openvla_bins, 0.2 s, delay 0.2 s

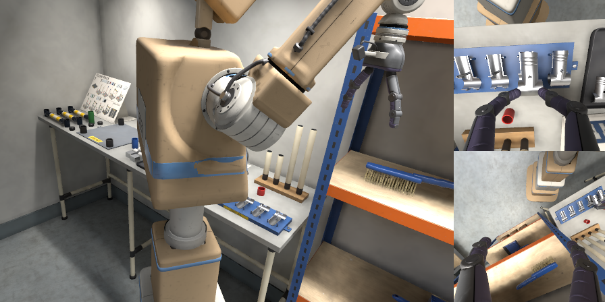R 323 -91 657, -11 92 39, -34 -40 85, 126, tips 0 -74 146, 0 74 147. L 33 114 1205, -11 91 40, -79 -32 52, 28, tips 0 23 145, 0 -22 146. Base. Camera 670, 10 -92 -39

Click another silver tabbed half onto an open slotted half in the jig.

128 128 128 128 128 128 255 128 128 128 128 128 128 128 130 129 128 128 128 27 128 128 128 128 128 128 128 128 128
